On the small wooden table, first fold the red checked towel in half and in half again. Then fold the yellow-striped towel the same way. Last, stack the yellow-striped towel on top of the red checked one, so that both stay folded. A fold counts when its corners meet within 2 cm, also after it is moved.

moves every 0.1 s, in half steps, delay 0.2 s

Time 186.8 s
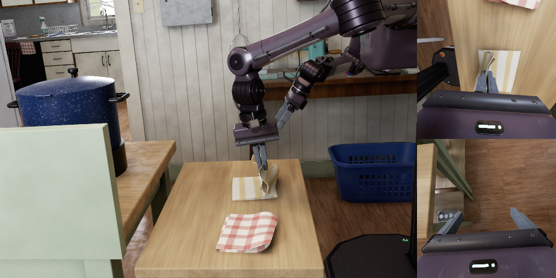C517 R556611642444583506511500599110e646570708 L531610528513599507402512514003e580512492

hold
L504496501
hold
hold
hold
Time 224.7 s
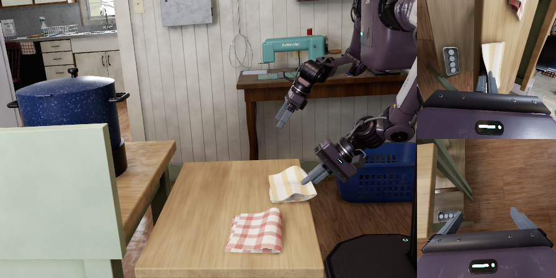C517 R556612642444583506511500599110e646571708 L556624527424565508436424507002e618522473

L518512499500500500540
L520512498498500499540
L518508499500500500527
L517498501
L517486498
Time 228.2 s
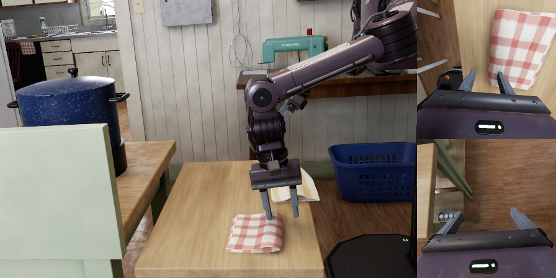C517 R556611642444583506511500599110e646571708 L535623482512599498402512517050e594525482

hold
L502490501
L502480501
L502470501
L505460504499500502522
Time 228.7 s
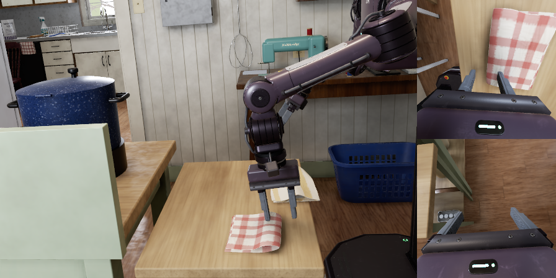C517 R556611642444583506511500599110e646571708 L534623482512599498402512517050e593525482

L515452517501498508500
L526452531503498518500
L535462543503498525500
L538474551505498529500
L534486550505498532500
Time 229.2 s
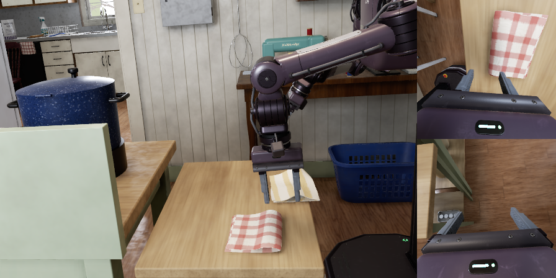C517 R556612642444583506511500599110e646571708 L537613486505600499402505516066e602520477

L531492548505498535500
L537496556505498535500
L544496566507498536500
L548494572507498536500e580472503
L548494572506498538500e569478507
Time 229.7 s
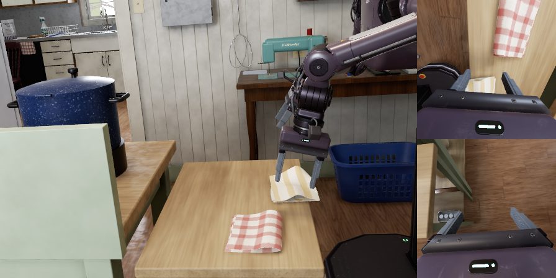C517 R556611642444583506511500599110e646571708 L546609499475597502404475514072e627512472

L542496567506498538500
L535498559505498535500
L531506551505498532500
L525516546505498532500
L518536538503500528500
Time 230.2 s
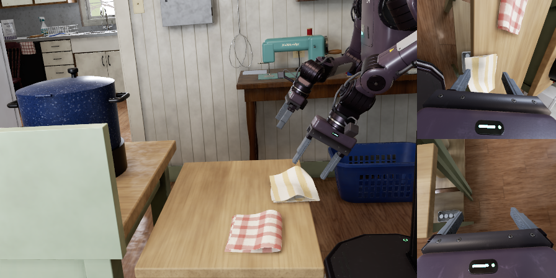C517 R557611642444583506511500599110e646571708 L558608517444582506418443510072e644505473

L512554527502500522500
L505556519501500518500
L500544513500500516500
L499522507
L500506503502498504500
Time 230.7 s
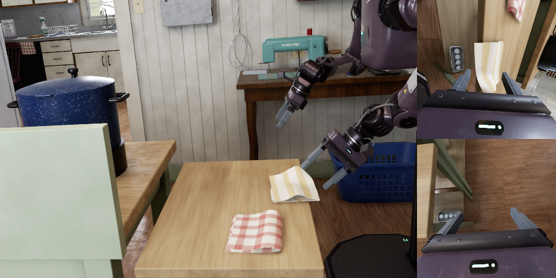C517 R556612642444583506511500599110e646571708 L562620527427568508433426508072e625516472

hold
hold
hold
hold
hold
L499496502
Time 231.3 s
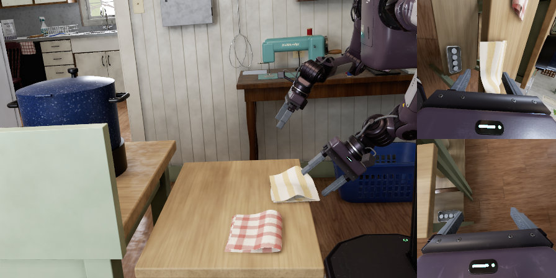C517 R556611642444583506511500599110e646571708 L562623527424564508436424507072e619521473

hold
L502498501
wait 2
L502516501498500499496
L502532501498500499484
L497532503
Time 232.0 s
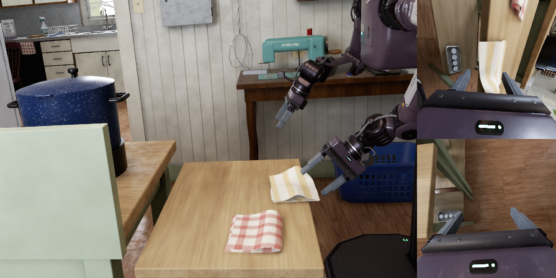C517 R556612642444583506511500599110e646571708 L562623527424564508436424507072e619521473

L495524503499500502468e488524506
L493510502
L494502501500500500480
L490496502
L492494501500500500487
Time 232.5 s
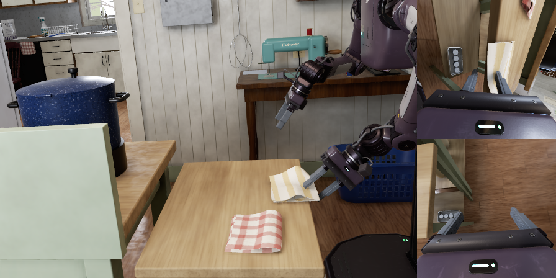C517 R556612642444583506511500599110e646571708 L561630527424565508436424507040e615527474

L492490501
L493492502500500497492
L490486502498500499493
L492486501
L490484502
